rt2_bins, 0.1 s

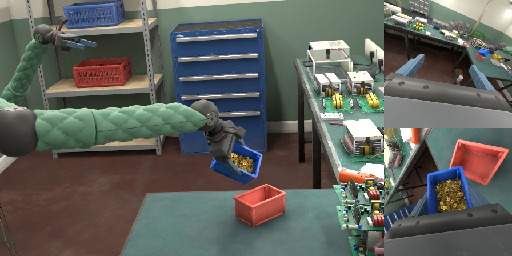R 651 -873 160, 58 -4 -81, -74 -43 -51, 82. L 684 79 417, 57 -78 -27, -79 -61 11, 110. Camera -328 -1942 761, 57 76 -32, 78 -62 -8

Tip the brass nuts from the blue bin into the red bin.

0 128 127 127 133 127 128 88 128 128 128 128 128 128 0
